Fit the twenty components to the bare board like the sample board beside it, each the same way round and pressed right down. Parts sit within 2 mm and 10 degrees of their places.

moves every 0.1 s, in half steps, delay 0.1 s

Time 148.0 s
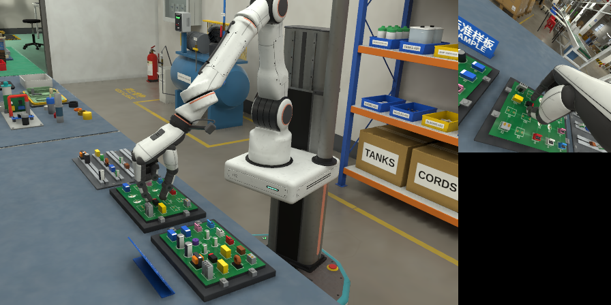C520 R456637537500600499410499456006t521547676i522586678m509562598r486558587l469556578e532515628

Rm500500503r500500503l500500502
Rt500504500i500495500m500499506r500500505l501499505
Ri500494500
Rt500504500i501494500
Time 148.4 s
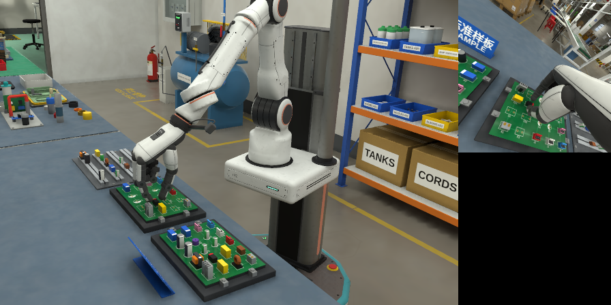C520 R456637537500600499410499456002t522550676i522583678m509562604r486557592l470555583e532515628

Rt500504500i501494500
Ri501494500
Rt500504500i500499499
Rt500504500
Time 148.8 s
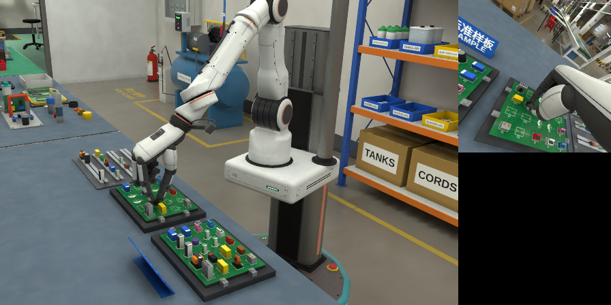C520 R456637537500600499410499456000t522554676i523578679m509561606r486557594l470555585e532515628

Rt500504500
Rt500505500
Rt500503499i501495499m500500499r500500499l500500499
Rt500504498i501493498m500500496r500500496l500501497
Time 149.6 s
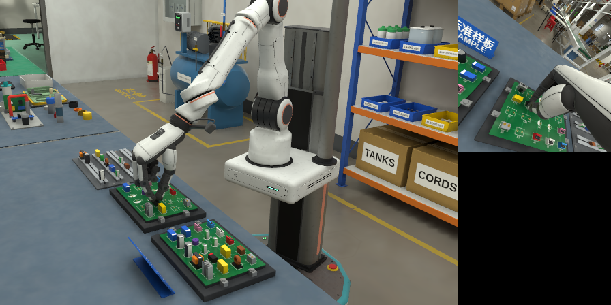C520 R456637537500600499410499456000t522558676i523576677m509561600r486557589l470556580e532515628

Rt501509497i501492497m500500496r500501496l500501497
R501504502t501510497i502491497m500500496r500501496l500501497
R501508502t501511496i502490496m500500496r500501496l500501497
R499512503t501511496i502489496m500500496r500501497l500501497
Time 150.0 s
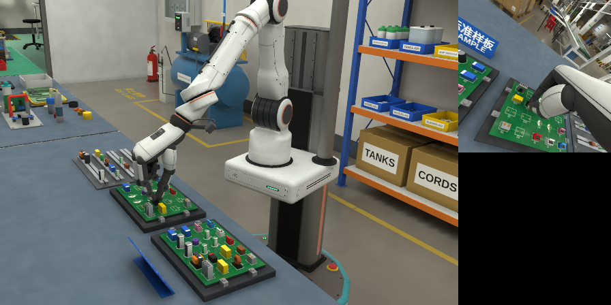C520 R456637537500600499410499456000t522558676i524575677m509562595r486558584l470558576e532515628

R500516504m500501497r500501497
R501520506m500501497r499502498l500501498
R501520506m500502498r499502498
R502520508m500502498l500501499
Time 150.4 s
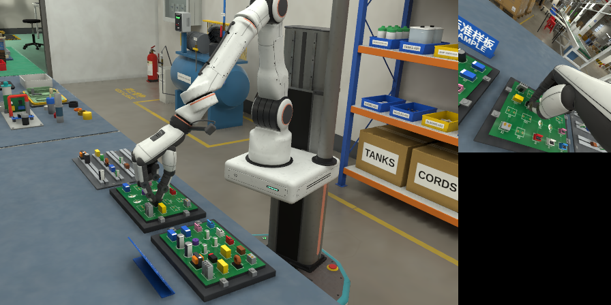C520 R456638537499600498410499456000t522558676i524574677m509563591r486560581l469559573e532515627

Rr500501499
Rr500501499
R501520506
hold
R503514505t501508497i501493497m500499501r500500501l501499501
R501502502t500494500i499507501m500498506r500498506l500500503
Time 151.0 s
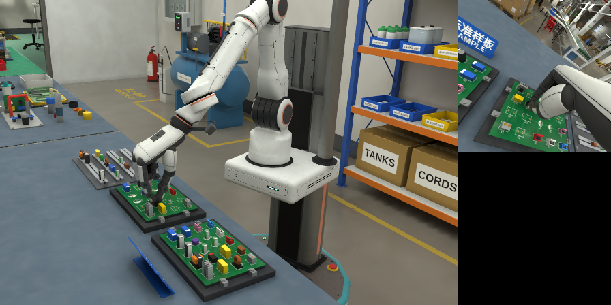C520 R456638537499600498410498456000t522558676i524574677m509564589r486561580l469560572e532515628

R500496500t500478501i498522501m499498511r500497512l502496507
Rt500473501i498527501m499498513r500498507l501498506
R499494503i498522500
R499490503i499510500m500499505r500500503l500500502
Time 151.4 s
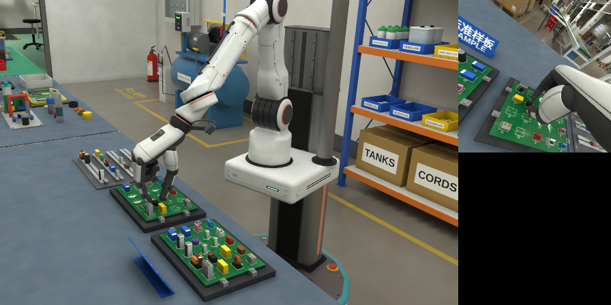C520 R456638537500600499410499456022t522536677i522597678m509562602r486558589l470556579e532515628

R493482508m500500502r500500503l500500502
R486476520r500500503l500500502
R471476535m500501501r500499502l500500502
R456484552i500499500r500499502l500500502
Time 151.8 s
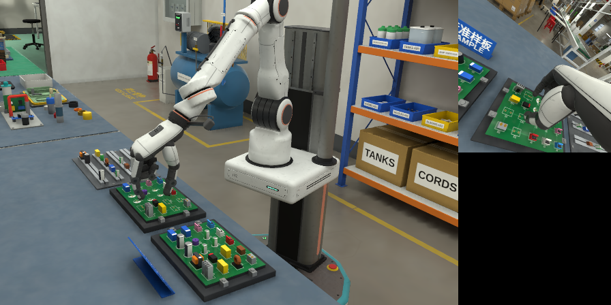C520 R453634540500600499410499456031t522530677i522603678m509561605r486558592l469557581e534515631

R445492566500498500500
R438496577l501499502
R434498581
R432500582
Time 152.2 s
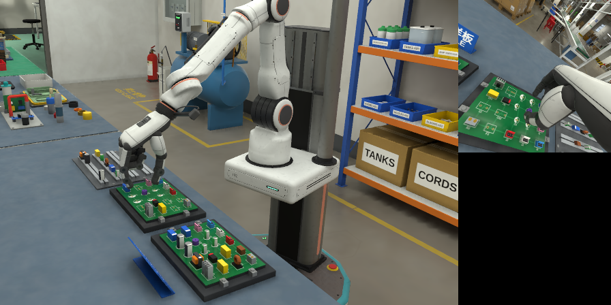C520 R441632554500600498411500455031t522530677i522602678m509562606r486557594l469556584e534515634

R434500581
R434498581503498501500
R432498582
R433498580
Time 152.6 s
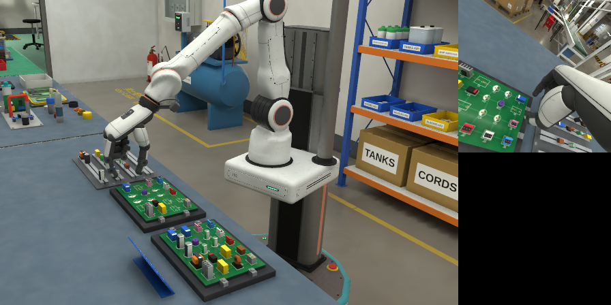C520 R426632571501600499411500454031t522530677i522602678m509562606r486557594l470556584e530515635

R435500580
R434498581503498501500
R434500581
R435500580
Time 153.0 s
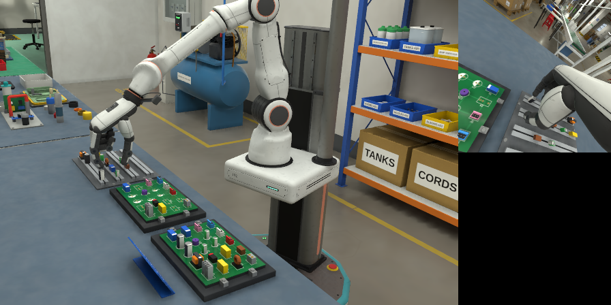C520 R411632588502600499411501454031t522530677i522602678m509562606r486557594l470556584e522516635

R437500579
R435498580
R434500579501498502500
R434500579
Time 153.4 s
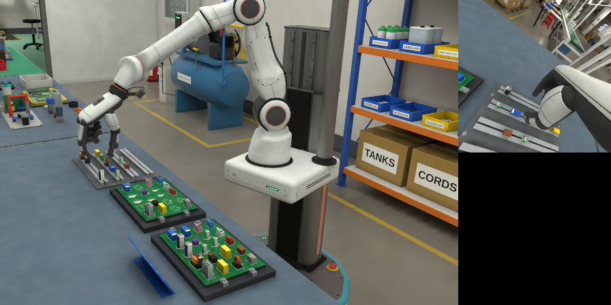C520 R397632605502600499412501453031t522530677i522602678m509562606r486557594l470556584e512519637

R438498577502500499500
R440498573
R451502560501500502500
R465506543
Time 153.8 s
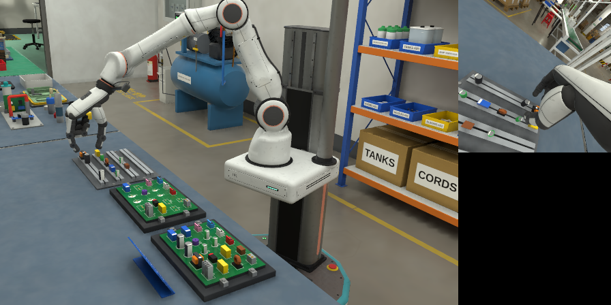C520 R383633622503600499412502452031t522530677i522602678m509562606r486557594l470556584e501524641

R480506525501500502500
R493506511
R500502504
R503502501
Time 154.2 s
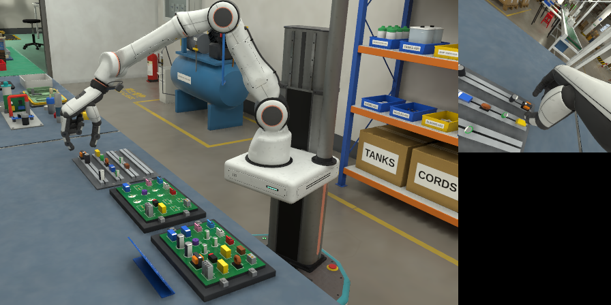C520 R379634626503600499412502452031t522530677i522602678m509562606r486557594l470556584e498525643

hold
hold
hold
hold
hold
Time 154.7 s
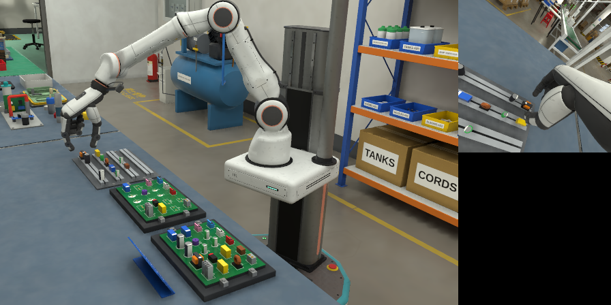C520 R379635626502600500412502452031t522530677i522602678m509562606r486557594l470556584e498525643

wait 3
R502498499
hold
hold
R502510499500502500500t500503500i500497500
R502524499t500505500i500495500
R503530498t500505500i500495500
R502524499t500505500i500495500
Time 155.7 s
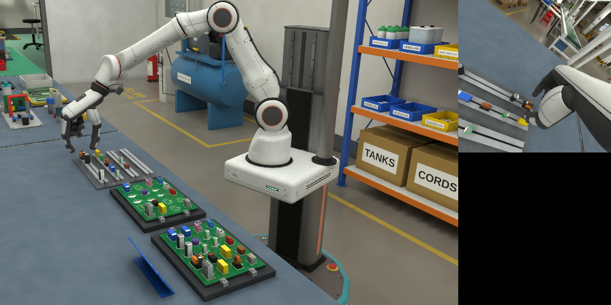C520 R379638626503600500412502453026t522534677i522599678m509562606r486557594l470556584e496526642

R502512499t499504500i499495500
Rt499504500i499495500
Rt500504500i500494500
Rt500504500i500494500
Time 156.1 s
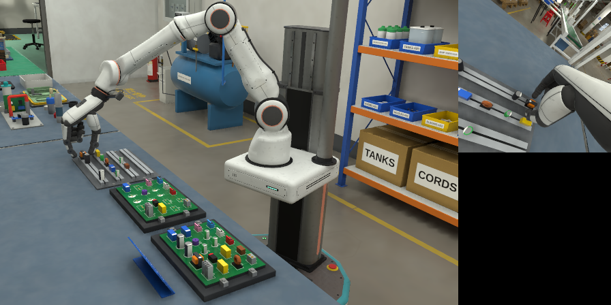C520 R379641626502600500412502453018t521539677i521594678m509562606r486557594l470556584e496526642

Rt500504500i500494500
Rt500504500i500494500
Rt500504500i501493500
Rt500504500i501493500
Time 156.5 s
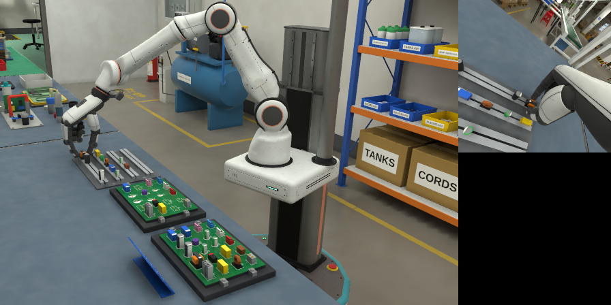C520 R379641626502600500412502453009t521544677i522587679m509562606r486557594l470556584e496526642

Rt500505500i501496500
Rt500503499i501495498
Rt501510497i502488496m500500496r500501497l500500498
Rt502517494i503482493r500500496l501501496
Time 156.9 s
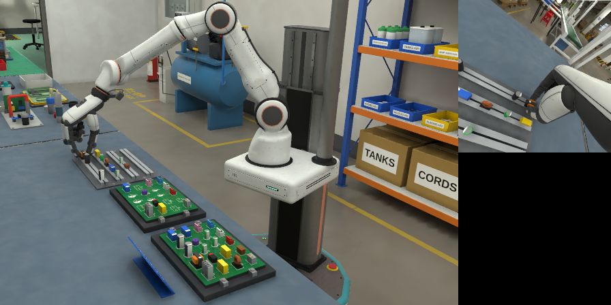C520 R379641626502600500412502453007t522545677i523584679m509562606r486557594l470556584e496526642

R503496501t502519494i503481493m500500495r500500496
R503490501i503480493m500500495r500500496l501501496
R503478498r500500496l501501497
R508462493m500500496r500500496l501501497
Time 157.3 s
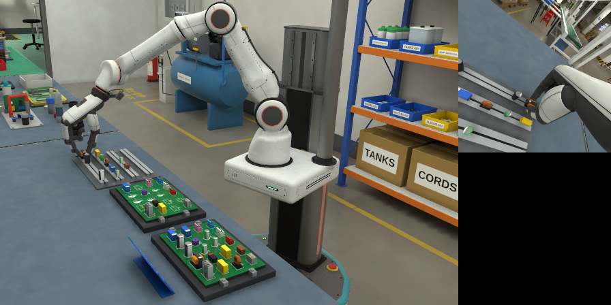C520 R379640626502600500412502453005t522547676i523583678m509562599r486557589l470557579e497526642

R517454481m500500496r500501496l500501497
R529456463
R542470444m500500496r500501496l500501497
R552484429t502519494m500500496r499501496l500501497
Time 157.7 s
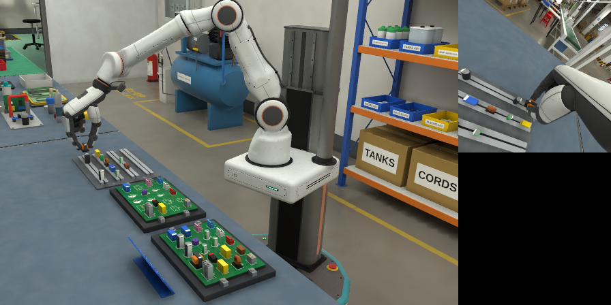C520 R384631620502600500412502453005t522546676i523582678m509563595r486558584l470558576e504522640

R559494418500500500500
R562498414m500501496r499502498l500501498
R563498416
R563498413499500498500
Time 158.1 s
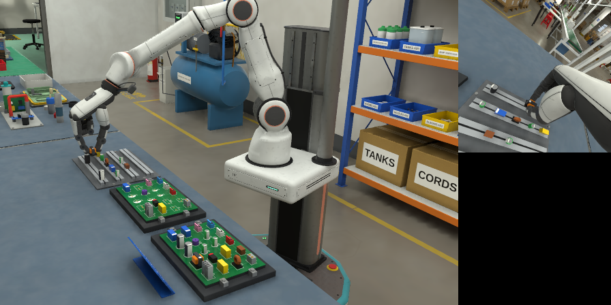C520 R396630603501600500412501453005t522546676i523583678m509563590r486559580l469559573e515518636

R565498412r500502499
R563498416
R563498413
R562498414
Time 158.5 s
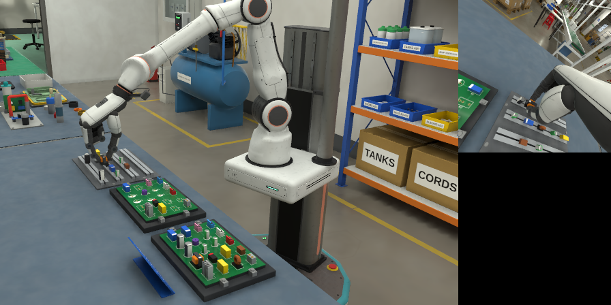C520 R410630584501600500412501453006t522546676i523583678m509564589r486561580l469560572e523516634

R563500413
R563498413
R563498416
R563498416
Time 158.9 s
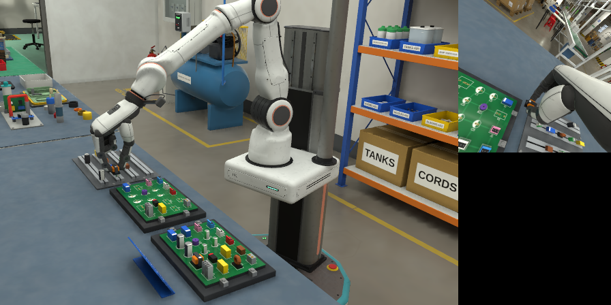C520 R424630566501600501412501453006t522546676i523583678m509564589r486561580l469560572e528515632

R563498413
R563498413
R562502414
R560508420
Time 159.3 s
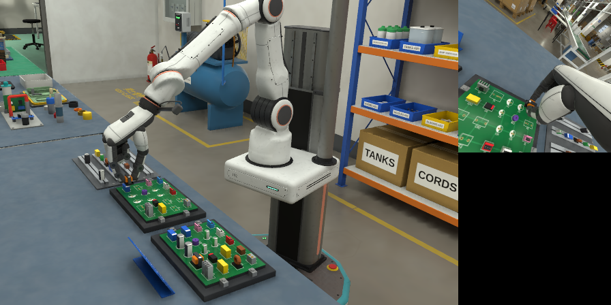C520 R437630547501600501412501453006t522546676i523583678m509564589r486561580l469560572e529516629

R551514432
R539518448
R523518468
R513516486
